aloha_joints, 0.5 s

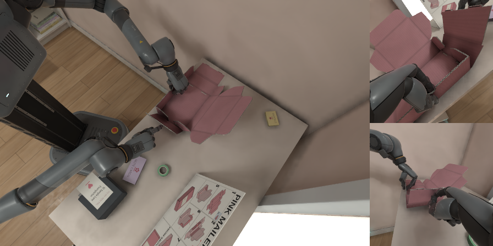R joints 22 48 -46 114 54 -35 29, 517 -22 77, -10 52 -85, 85 49 20, 0, tips 35 77 94, 30 110 121, 6 40 65, -13 37 60. L joints 26 55 -41 105 52 -59 16, 567 220 37, -14 5 -99, -86 48 15, 0, tips 16 -29 123, 23 -44 122, 6 -42 122, -13 -48 121. Torso joints 617. Base. Camera 724 -257 878, -8 37 -92, 97 25 1
[0.451, 0.968, -0.723, 1.828, 0.910, -1.022, 0.271, 0.00, 0.016, -0.029, 0.123, 0.023, -0.044, 0.122, 0.006, -0.042, 0.122, -0.013, -0.048, 0.121, 0.376, 0.836, -0.809, 1.997, 0.937, -0.604, 0.511, 0.00, 0.035, 0.077, 0.094, 0.030, 0.110, 0.121, 0.006, 0.040, 0.065, -0.013, 0.037, 0.060, 0.617, 0.000, 0.000, 0.000]

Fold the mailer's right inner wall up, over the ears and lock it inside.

[0.450, 0.962, -0.731, 1.821, 0.908, -1.019, 0.267, 0.01, 0.021, -0.057, 0.113, 0.022, -0.030, 0.114, 0.006, -0.037, 0.118, -0.013, -0.048, 0.121, 0.430, 0.757, -0.828, 1.853, 1.073, -0.459, 0.390, 0.00, 0.035, 0.078, 0.095, 0.030, 0.112, 0.120, 0.006, 0.040, 0.065, -0.013, 0.038, 0.060, 0.616, 0.000, 0.000, 0.000]
